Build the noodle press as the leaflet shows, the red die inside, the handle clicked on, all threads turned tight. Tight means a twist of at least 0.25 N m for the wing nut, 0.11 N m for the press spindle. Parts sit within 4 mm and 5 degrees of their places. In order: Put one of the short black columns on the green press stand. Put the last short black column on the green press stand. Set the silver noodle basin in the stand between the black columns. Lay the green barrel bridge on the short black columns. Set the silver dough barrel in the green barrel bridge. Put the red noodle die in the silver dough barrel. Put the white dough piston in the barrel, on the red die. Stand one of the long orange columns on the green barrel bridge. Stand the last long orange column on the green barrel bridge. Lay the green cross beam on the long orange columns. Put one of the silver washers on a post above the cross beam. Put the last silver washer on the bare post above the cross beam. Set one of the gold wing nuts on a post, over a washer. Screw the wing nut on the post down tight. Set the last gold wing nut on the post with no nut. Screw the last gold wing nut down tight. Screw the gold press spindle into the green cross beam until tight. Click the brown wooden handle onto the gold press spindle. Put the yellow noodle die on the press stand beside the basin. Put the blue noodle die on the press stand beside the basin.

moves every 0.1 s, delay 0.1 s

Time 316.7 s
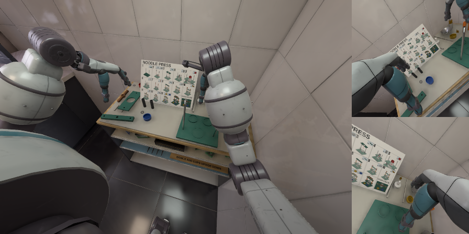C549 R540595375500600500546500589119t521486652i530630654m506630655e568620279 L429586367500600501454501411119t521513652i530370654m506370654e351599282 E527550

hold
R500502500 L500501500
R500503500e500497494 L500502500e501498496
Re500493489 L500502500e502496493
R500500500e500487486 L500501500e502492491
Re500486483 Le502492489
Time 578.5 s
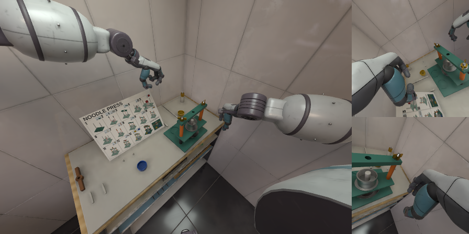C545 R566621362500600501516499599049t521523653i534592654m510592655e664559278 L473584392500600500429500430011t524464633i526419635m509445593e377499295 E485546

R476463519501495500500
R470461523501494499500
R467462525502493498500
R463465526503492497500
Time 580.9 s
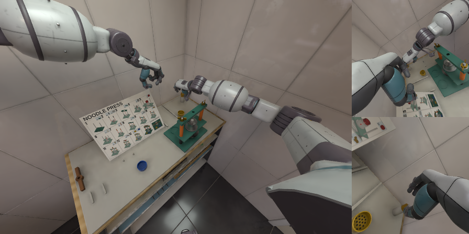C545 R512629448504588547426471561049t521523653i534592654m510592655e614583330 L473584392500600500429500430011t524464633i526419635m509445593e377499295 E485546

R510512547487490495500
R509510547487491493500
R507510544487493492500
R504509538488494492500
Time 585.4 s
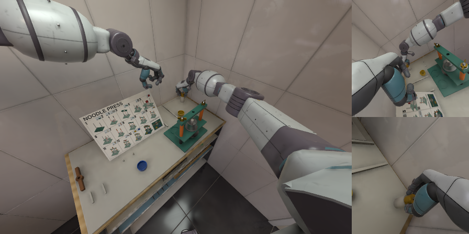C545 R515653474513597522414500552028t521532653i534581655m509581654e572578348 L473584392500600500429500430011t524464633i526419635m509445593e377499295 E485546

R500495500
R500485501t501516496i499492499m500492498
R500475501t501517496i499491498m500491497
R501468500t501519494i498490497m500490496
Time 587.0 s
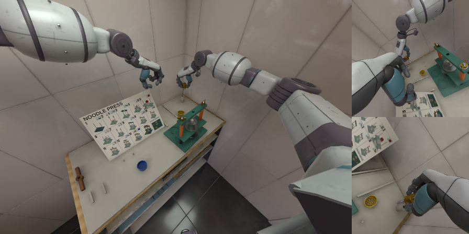C545 R517612443509597523407500536025t522535653i533581655m508580655e613562338 L473585392500600500429500430011t524464633i526419635m509445593e377499295 E485546

R503473449498492501500e531490483
R503475449498492501500e529490482
R504474449498492500500
R504474449499492500500
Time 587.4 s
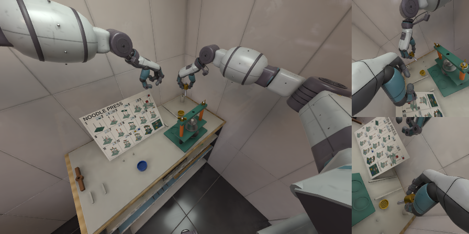C545 R518602423506597523403500525025t522535653i533581655m508580655e625558330 L473584392500600500429500430011t524464633i526419635m509445593e377499295 E485546

R505478448499492500500
R506480448499492500500
R508480448499492500500e526489478
R509483446499493500500e527488476
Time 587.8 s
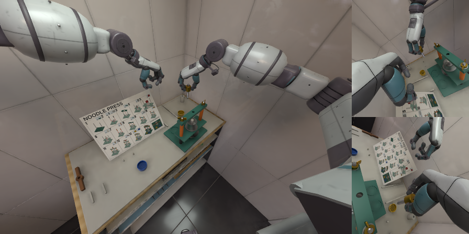C545 R520593402504597524401500515025t522535653i533581655m508580655e636555321 L473584392500600500429500430011t524464633i526419635m509445593e377499295 E485546

R510486446500493500500e526490475
R510491448500493500500e525493474
R510495456499494500500e522494476
R508498468499495501500
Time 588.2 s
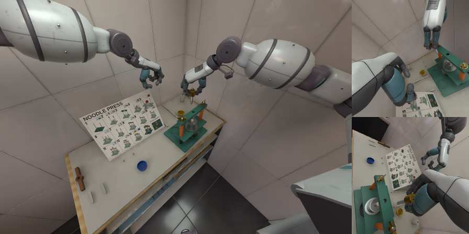C545 R524588380502597526400501505025t522535653i533581655m508580655e646551311 L473584392500600500429500430011t524464633i526419635m509445593e377499295 E485546

R505500481
R501500492t500521493i499489496m500489495
hold
hold
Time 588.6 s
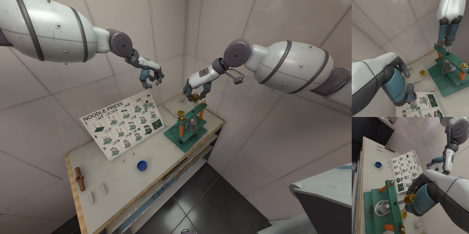C545 R525588373500597526400500502025t521535653i534580654m509580654e648550308 L473584392500600500429500430011t524464633i526419635m509445593e377499295 E485546

hold
hold
hold
hold
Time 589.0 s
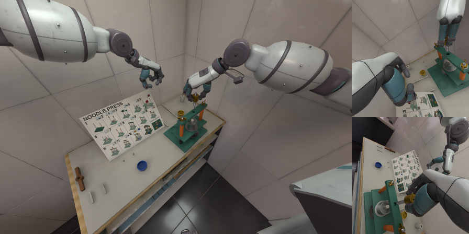C545 R525588373500597525400500502025t521535653i534580654m509580654e648550308 L473584392500600500429500430011t524464633i526419635m509445593e377499295 E485546

hold
R501499500
hold
hold
hold
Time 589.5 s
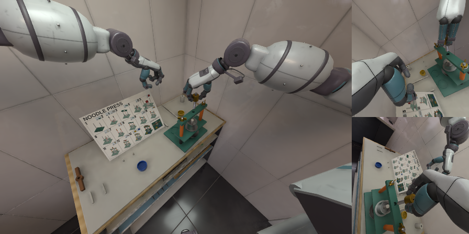C545 R526588373500597525400500502025t521535653i534580654m509580654e648550308 L473584392500600500429500430011t524464633i526419635m509445593e377499295 E485546

R500505499499500499500
R500511499498500499500
R500512499
R500509500
R500506499
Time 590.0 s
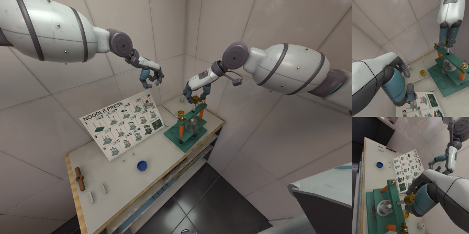C545 R526592373501597523400501502025t520535653i534580654m509580654e648552308 L473584392500600500429500430011t524464633i526419635m509445593e377499295 E485546

R500506499t502522494i498490497
R500506499
R500506500
R500505500
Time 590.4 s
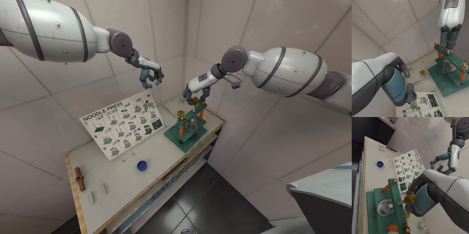C545 R526594373501597524400501502025t520535653i534580654m509580654e648552308 L473584392500600500429500430011t524464633i526419635m509445593e377499295 E485546

R500505500
hold
hold
R501499500
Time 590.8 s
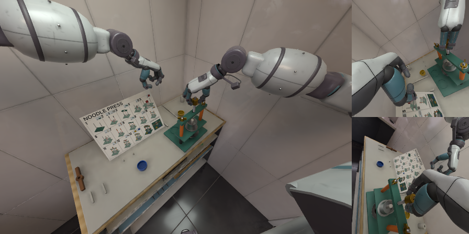C545 R526594373501597524400501502025t520535653i533580654m509580654e648552308 L473584392500600500429500430011t524464633i526419635m509445593e377500295 E485546

R500495500
R499497501
R498501500
R498506499
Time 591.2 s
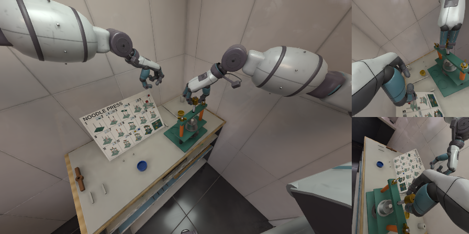C545 R525594373501597523400501502025t520535653i534580654m509580654e648552308 L473584392500600500429500430011t524464633i526419635m509445593e377499295 E485546

R499507499
R500504500
hold
Rt503522494m500489496
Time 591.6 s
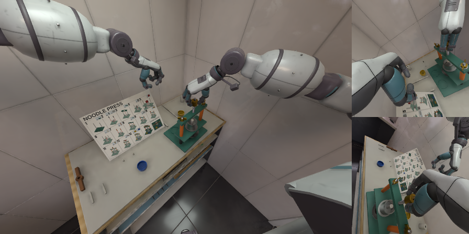C545 R525596373501597523400501502025t520535653i534580654m509580654e648553308 L473584392500600500429500430011t524464633i526419635m509445593e377499295 E485546

hold
hold
R500501500
R500503499500501500500
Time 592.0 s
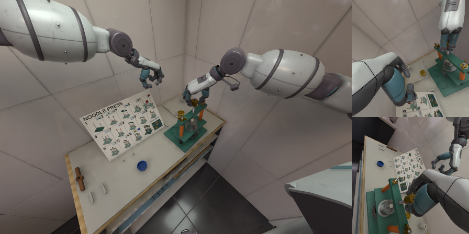C545 R525596373501597524400501502025t521535653i534580654m509580654e648553308 L473584392500600500429500430011t524464633i526419635m509445593e377499295 E485546

R500503499500508500500
R499502499500515500500
R498502499500520500500
R498501499500520500500
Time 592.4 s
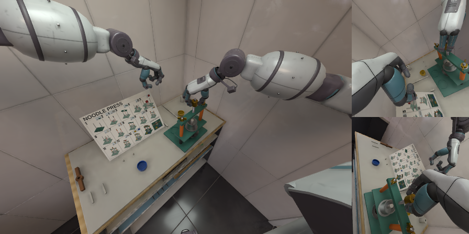C545 R525597373505597523402501519025t520534653i534579654m509580654e648553307 L473584392500600500429500430011t524464633i526419635m509445593e377499295 E485546

R498501500500520500500e499497502
R498501500500520500500
R498501500500521499500
R498501500500521499500
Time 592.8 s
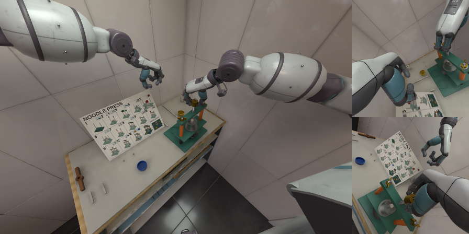C545 R525597373511597520411501546025t521534653i534579654m509580654e647552309 L473584392500600500429500430011t524464633i526419635m509445593e377499295 E485546

R498501500500521500500
R498501500500520500500
R499501500500520499500
R499501501500520499500t504523493
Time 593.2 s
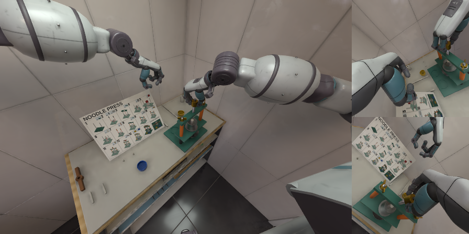C545 R525597373517597516428501570025t521534653i534579654m509580654e644554312 L473584392500600500429500430011t524464633i526419635m509445593e377499295 E485546

R498501501500521499500
R499501501500521499500
R498501501500520499500e484503517
R499501501500519499500
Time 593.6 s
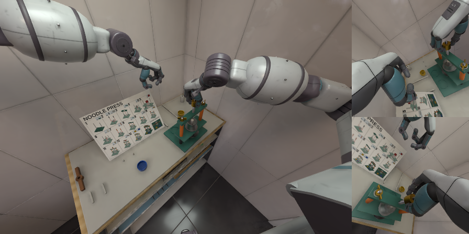C545 R525597373521597511451501587025t521534653i534579654m509579654e639556318 L473584392500600500429500430011t524464633i526419635m509445593e377499295 E485546

R499500501500513499500
R499500500
hold
hold
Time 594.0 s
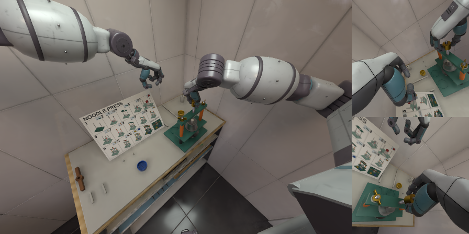C545 R525597373522597508461501592025t521534653i534579654m509579654e636557321 L473584392500600500429500430011t524464633i526419635m509445593e377499295 E485546

R499501500t501512497i499495499m500495498
R499502500t500499500i500499500m500499500
Ri500501500m500501500
R500501500500500501500
R500500502499500504500t501500500i500501500m500501500
R500498505497500507500i500502500m500501500
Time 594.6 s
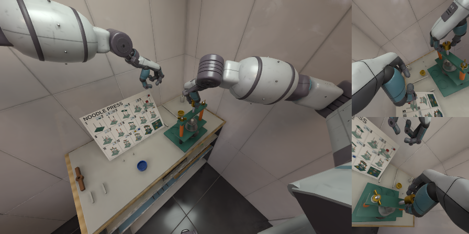C545 R525597373522597508461501592029t521532653i534581654m509581654e637557320 L473584392500600500429500430011t524464633i526419635m509445593e377499295 E485546

R500497508495500511500t501496500i500505500m500505500
R500496510495500514500t500494499i500509500m500509500
R501496509495500513500t500492499i500512500m500512500
R499497508497500509500t500491499i500513501m500512501
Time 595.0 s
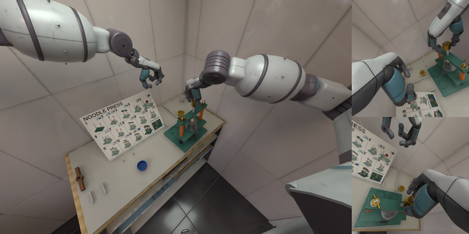C545 R524596376506600502461500592046t522522653i534588654m509588654e641557315 L473584392500600500429500430011t524464633i526419635m509445593e377499295 E485546

R491499507498500505500t500493499m500508500
R482502507i500504500
R480503512
R486503518t501504500m500501500
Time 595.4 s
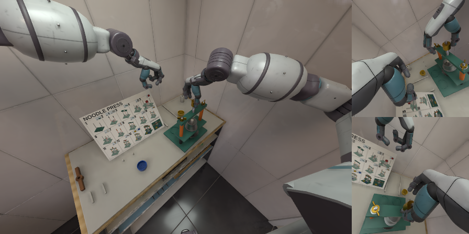C545 R519596379500600499461500592068t521510652i534598655m509597654e638558319 L473584392500600500429500430011t524464633i526419635m509445593e377499295 E485546

R497503522t500508500e493499507
R509503522t497511500
R520503516t493512500
R527504507t489509500
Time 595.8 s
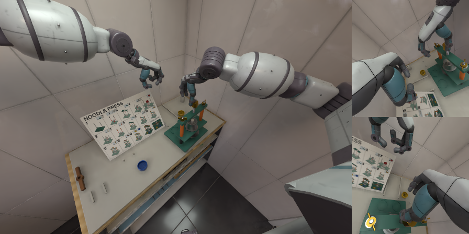C545 R518597386500600499462501592061t533517653i534598654m509598654e637558321 L473584392500600500429500430011t524464633i526419635m509445593e378499295 E485546

R527505494t486500500
R521506483t483490501
R508506476t487482502
R495505475t495479502
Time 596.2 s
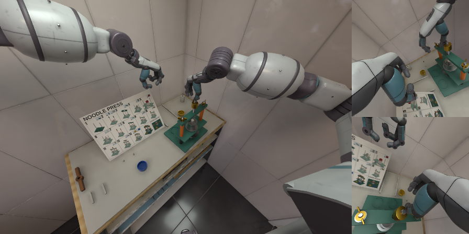C546 R526598384500600499462501592047t515531651i534598654m509598654e642557313 L473585392500600500429500430011t524464633i526419635m509445593e377500294 E485546

R484503483t501485501
R479503494t504492500
R480504506t506497500
R485504514t507502501
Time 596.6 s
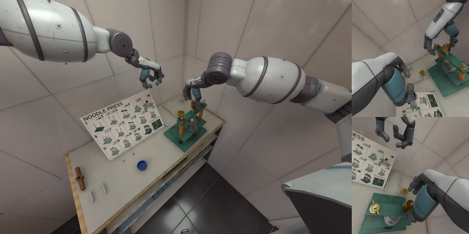C545 R520599379500600500461500592069t514508653i534598654m509598654e639559318 L473584392500600500429500430011t524464633i526419635m509445593e377499296 E485546

R494503520t506508501
R502503523t503513501e496499505
R505502518t498517500
Rt492519500
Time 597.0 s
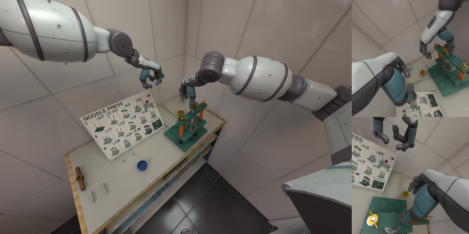C545 R517600385500600499462501592072t532506653i534598654m509598654e636560322 L473584392500600500429500430011t524464633i526419635m509445593e377499296 E485546

Rt490514499
Rt488507499
R505501500t490502499
Rt490497500
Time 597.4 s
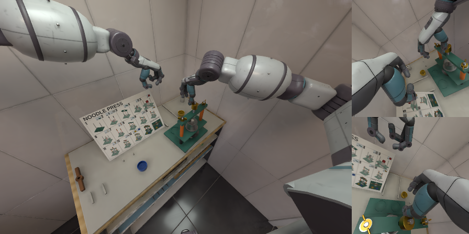C545 R517600386500600500462500592050t524528652i534598654m509598654e636560320 L473584391500600500429500430011t524464633i526419635m509445593e377499294 E485546

Rt492493500
Rt495489501
Rt497487501
Rt498485501
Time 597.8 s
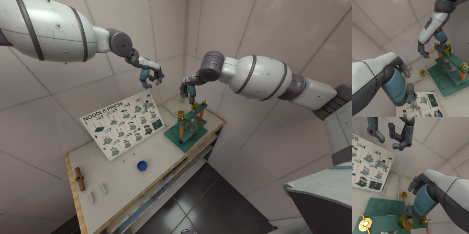C545 R518600386500600500461500592049t518529652i534598654m509598654e636560320 L473584391500600500429500430011t524464633i526419635m509445593e377499295 E485546

Rt498484500
Rt498482500
Rt499481500
Rt499480500
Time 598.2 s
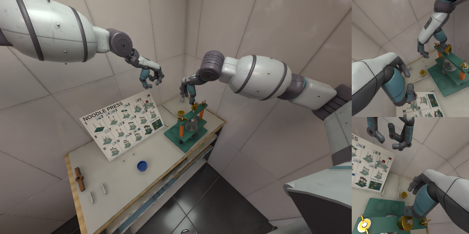C545 R518600387500600500461500592052t519526652i534598654m509598654e636560320 L473584391500600500429500430011t524464633i526419635m509445593e377499294 E485546

R508501495500496500500t499479500
R514502493500492500500t500478500
R518503488500490500500t499476500
R518505481500490501500t497473500
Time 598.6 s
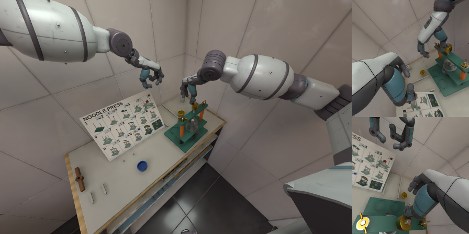C546 R520600387500600500455500589051t522527652i534598654m509598654e640558317 L473584391500600500429500430011t524464633i526419635m509445593e378499294 E485546

R512506475500490501500t499470500
R503506471500490501500t506469500
R491501475501490500500t510484499
R484501483501490500500t504509501
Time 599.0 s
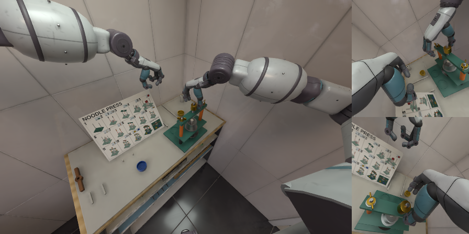C545 R522602378500600500443500582079t519499652i534598654m509598654e643558312 L473584391500600500429500430011t524464633i526419635m509445593e376499295 E485546

R479504493500490500500t501518501
R479505501499490500500t500519501
R482503509499490500500
R488502513500490500500e489501511
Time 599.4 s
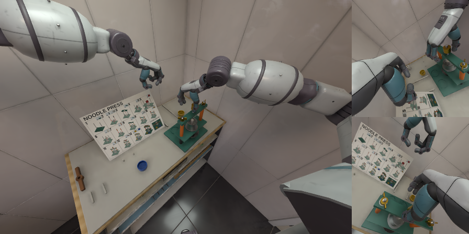C545 R515603376501600500431501573064t522514653i534598654m509598654e640560316 L473584391500600500429500430011t524464633i526419635m509445593e377499294 E485546

R496502516500490501500t499504500e494498506
R505502517500490501500t497504500
R515504513500489500500t493502499
R522505506500489500500t488499499
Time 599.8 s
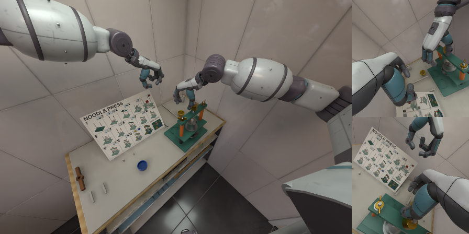C545 R513604382500600500422500563055t531523653i534598654m509598654e638560319 L473584392500600500429500430011t524464633i526419635m509445593e378499296 E485546

R524506496500489500500t486492500
R523507487500489501500t485482501
R516508478500488501500t489472503
R507508472499489501500t498466503
